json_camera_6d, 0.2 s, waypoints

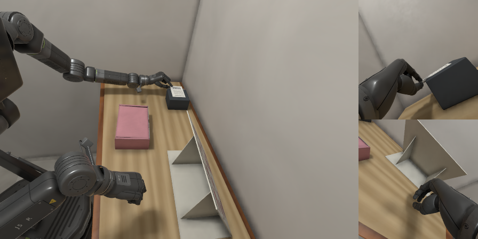R -148 227 583, -11 73 68, 93 -16 33, 5, tips 15 37 125, 24 57 125, 6 57 126, -10 40 66, -21 40 60. L -54 -205 1177, 75 39 54, -64 63 44, 0, tips 15 -39 124, 17 -52 126, 6 -44 66, -9 -40 59, -21 -39 53. Base. Camera 716, 19 -74 -65
{"right": {"position": [-0.148, 0.227, 0.583], "rotation": [-0.347, -0.668, 0.658, 0.931, -0.160, 0.328], "gripper": 0.005, "thumb": [0.015, 0.037, 0.125], "index": [0.024, 0.057, 0.125], "middle": [0.006, 0.057, 0.126], "ring": [-0.010, 0.040, 0.066], "little": [-0.021, 0.040, 0.060]}, "left": {"position": [-0.054, -0.205, 1.177], "rotation": [0.163, 0.673, -0.721, -0.643, 0.627, 0.440], "gripper": 0.000, "thumb": [0.015, -0.039, 0.124], "index": [0.017, -0.052, 0.126], "middle": [0.006, -0.044, 0.066], "ring": [-0.009, -0.040, 0.059], "little": [-0.021, -0.039, 0.053]}, "base": [0.000, 0.000, 0.000]}

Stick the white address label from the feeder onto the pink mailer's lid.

{"right": {"position": [-0.149, 0.228, 0.583], "rotation": [-0.347, -0.669, 0.657, 0.931, -0.164, 0.325], "gripper": 0.005, "thumb": [0.015, 0.036, 0.125], "index": [0.024, 0.057, 0.125], "middle": [0.006, 0.057, 0.126], "ring": [-0.010, 0.041, 0.066], "little": [-0.021, 0.040, 0.060]}, "left": {"position": [-0.054, -0.211, 1.172], "rotation": [0.152, 0.672, -0.724, -0.655, 0.617, 0.436], "gripper": 0.000, "thumb": [0.016, -0.048, 0.121], "index": [0.019, -0.039, 0.121], "middle": [0.006, -0.044, 0.064], "ring": [-0.010, -0.041, 0.057], "little": [-0.021, -0.040, 0.052]}, "base": [0.000, 0.000, 0.000]}
